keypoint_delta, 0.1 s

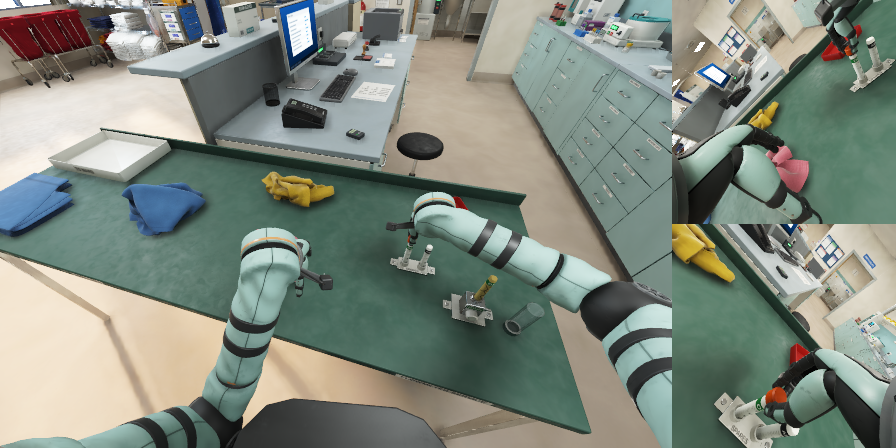R 204 515 440, 0 100 0, 27 0 96, 15, tips 12 22 105, 18 50 106, 3 50 105. L -73 461 299, 0 100 0, -7 0 -100, 81, tips 13 10 103, 18 -89 104, 3 -89 105. Base. Camera 641, 0 72 69, 100 0 0

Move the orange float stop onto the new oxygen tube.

R500502501503499514495499486t502513497i499491497m501498499 L500500500499500501499500501 B500500500
